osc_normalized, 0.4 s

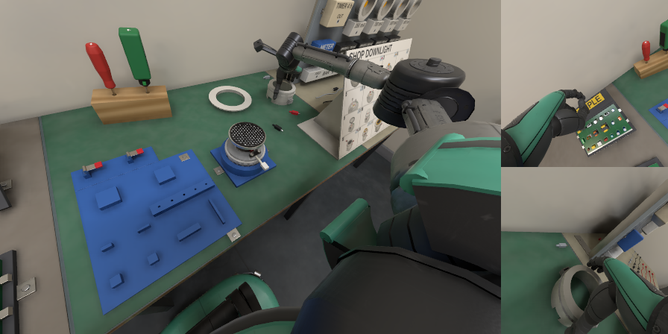R 632 -606 823, 7 -13 -99, 50 -85 14, 96, tips 15 -22 118, 21 115 119, 4 115 120, -13 116 116, -28 113 96. L 540 265 1102, 0 0 -100, -100 0 0, 0, tips 33 -78 95, 28 -109 121, 5 -40 64, -10 -38 59, -22 -37 55. Base. Head -37 41. Camera 172 -51 1183, 42 -45 -79, -58 -80 15

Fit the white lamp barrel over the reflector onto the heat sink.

[-0.003, 0.001, -0.016, 0.000, 0.000, 0.000, -0.99, 0.001, 0.016, 0.010, 0.000, -0.019, 0.012, 0.000, -0.015, 0.009, 0.001, -0.017, 0.013, -0.001, -0.020, 0.014, 0.000, 0.000, 0.000, 0.000, 0.000, 0.000, 1.00, 0.000, 0.000, 0.000, 0.000, 0.000, 0.000, 0.000, 0.000, 0.000, 0.000, 0.000, 0.000, 0.000, 0.000, 0.000, 0.000, 0.000, 0.000, 0.000, 0.000]
